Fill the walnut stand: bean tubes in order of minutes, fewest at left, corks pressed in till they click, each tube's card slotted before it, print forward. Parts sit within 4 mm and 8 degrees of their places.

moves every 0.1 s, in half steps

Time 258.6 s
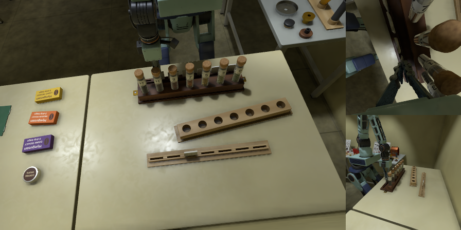C564 R473665381500600500510500400004e477515419

R500508500
R500510500
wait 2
R500500500
R500492500
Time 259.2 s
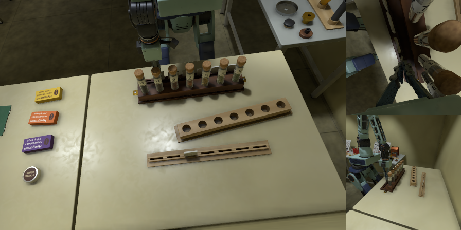C564 R473665381500600500510500400004e477515419

hold
R500496500
R500498500
hold
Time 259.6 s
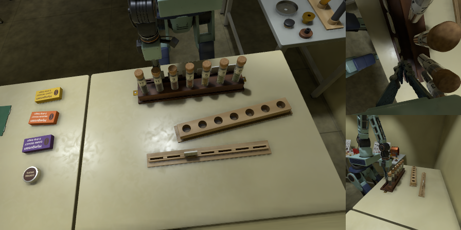C564 R473664381500600500510500400004e477514420

hold
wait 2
R500502500
hold
R500504500
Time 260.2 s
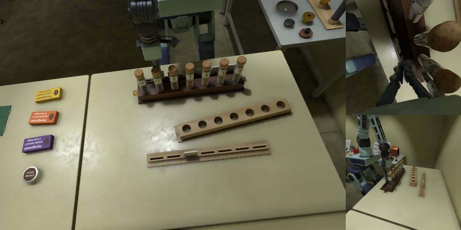C564 R474664381500600500510500400004e477514419

R500506500
R500508500
R500508500
R500508500
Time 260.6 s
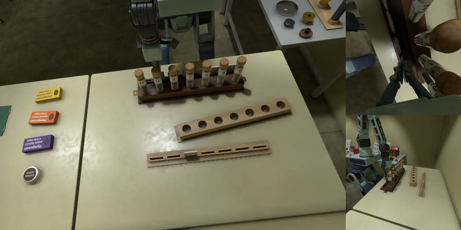C564 R474665381500600500510500400004e477515418

R500506500
hold
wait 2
R500504500
R500510500
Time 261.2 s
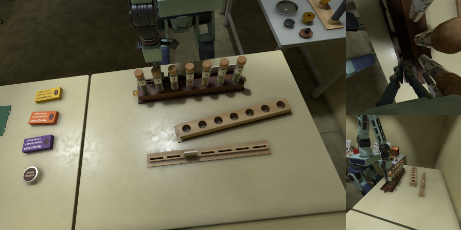C564 R474666381500600500510500400004e477516417

R500510500
R500506500500500500513
hold
hold
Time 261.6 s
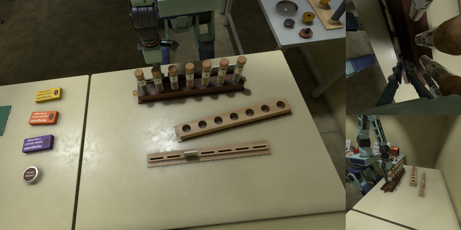C564 R474668381500600500510500400017e476517416

hold
hold
hold
R500486500
R500468500500500500504
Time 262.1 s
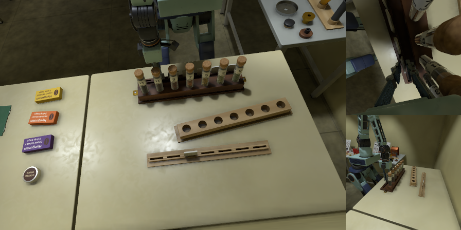C564 R473667381500600500510500400019e477516417

R501440498
R501414496
R505398491
R507394485
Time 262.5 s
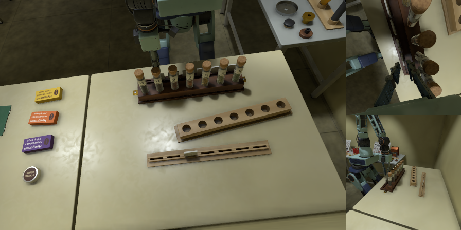C564 R474650380500600499509499400023e482508431

R511396472
R517404457
R525432432
R532460409
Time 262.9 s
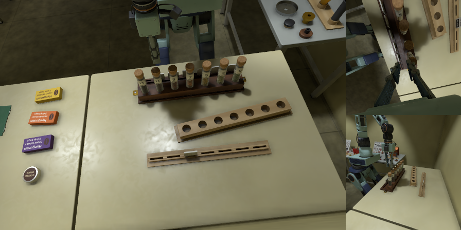C564 R477630371499600499509499400023e488504439

R536490398
R537510394
R536526398
R535534400
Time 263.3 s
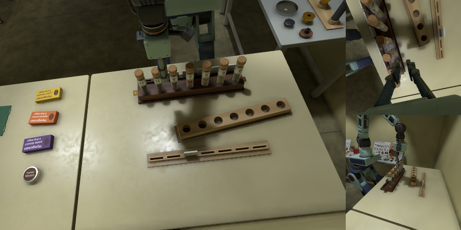C564 R485631349500600501509501400023e484512422

R535542402
R534546404
R533546406
R533548406
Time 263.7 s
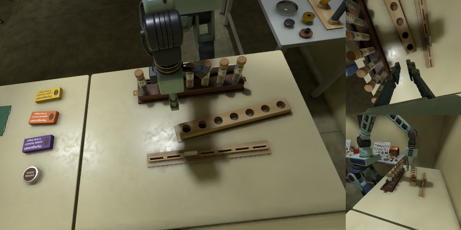C564 R492639330500600501509501400023e483525402

R534548404
R534548404
R533548408
R531550413
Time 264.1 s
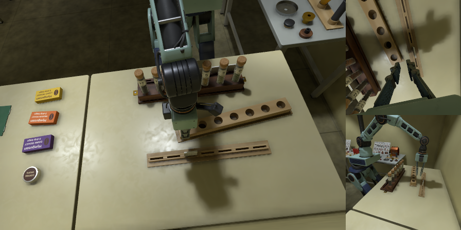C564 R500651307500600501509501400023e488544385

R523550434
R516546455
R507532477
R502518492
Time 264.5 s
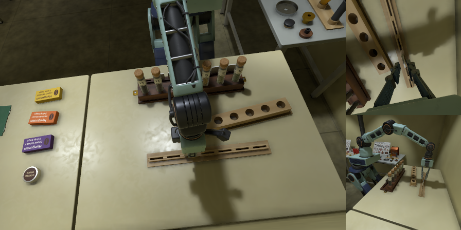C564 R503659297500600501509501400023e492558378

R499508497
hold
hold
hold
hold
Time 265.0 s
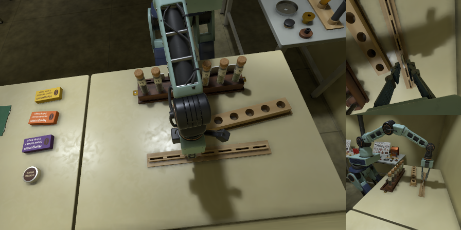C564 R503661297500600500509500400023e492558378

R500510500
R499522502
R499534502
R499536502
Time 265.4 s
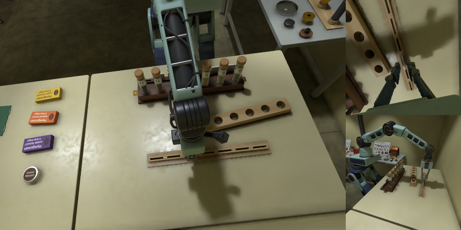C564 R503664297500600500509500400023e492560377

R500528500
R500518500
R500508500
hold
